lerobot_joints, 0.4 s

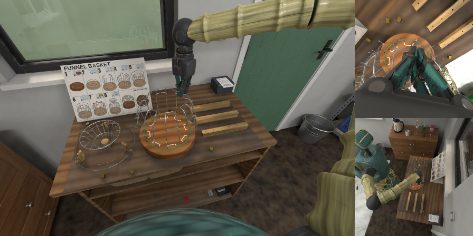R joints 131 37 56 110 -62 -74 111, 679 -126 1079, 0 0 -100, -78 -63 0, 1. Torso joints 608. Base. Head -9 44. Camera 131 -14 1459, 71 -11 -70, -16 -99 0
{"j1.pos": 130.5, "j2.pos": 37.3, "j3.pos": 56.4, "j4.pos": 109.9, "j5.pos": -62.0, "j6.pos": -74.5, "j7.pos": 110.6, "grip.pos": 1, "t1.pos": 607.5, "forward.pos": 0.0, "left.pos": 0.0, "turn_left.pos": 0.0, "pan.pos": -9.1, "tilt.pos": 44.3}

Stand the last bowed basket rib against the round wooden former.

{"j1.pos": 130.6, "j2.pos": 37.2, "j3.pos": 56.3, "j4.pos": 110.0, "j5.pos": -62.1, "j6.pos": -74.4, "j7.pos": 110.7, "grip.pos": 13, "t1.pos": 607.5, "forward.pos": -0.1, "left.pos": 0.0, "turn_left.pos": 0.0, "pan.pos": -9.1, "tilt.pos": 44.3}
